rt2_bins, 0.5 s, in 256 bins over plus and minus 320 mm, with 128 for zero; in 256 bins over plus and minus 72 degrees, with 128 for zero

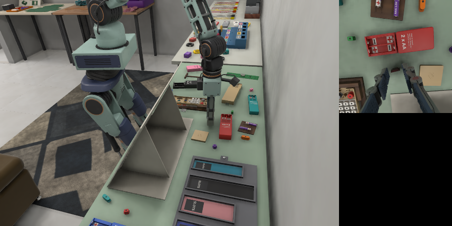R 469 -264 34, 0 0 -100, 1 -100 0, 33. Base. Camera 430 -1047 588, -13 82 -56, 99 11 -6

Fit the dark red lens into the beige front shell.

0 128 128 127 127 129 128 220 128 128 128
